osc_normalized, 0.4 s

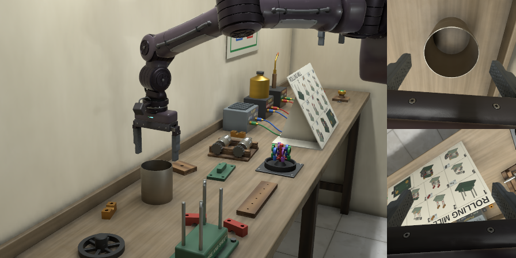R 448 -212 399, 0 0 -100, 0 100 0, 110. L 444 549 137, 0 0 -100, 92 39 0, 110. Base. Camera -541 1198 554, 75 -59 -28, -62 -79 1

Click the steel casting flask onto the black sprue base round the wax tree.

[0.000, 0.000, 0.000, 0.000, 0.000, 0.000, -1.00, -0.005, 0.001, -0.088, 0.000, 0.000, 0.000, -0.99, 0.000, 0.000, 0.000]
